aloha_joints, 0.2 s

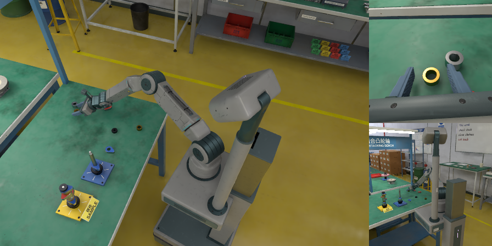R joints 21 66 26 74 120 12 23, 853 1 27, 79 30 -54, 35 -94 -1, 57. Torso joints 543. Base. Camera -97 639 1221, 25 -57 -79, -88 -46 6
[0.365, 1.156, 0.453, 1.300, 2.096, 0.204, 0.406, 0.52, 0.543, 0.000, 0.000, 0.000]

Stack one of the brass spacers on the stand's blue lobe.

[0.359, 1.175, 0.450, 1.282, 2.102, 0.206, 0.397, 0.52, 0.542, 0.000, 0.000, 0.000]
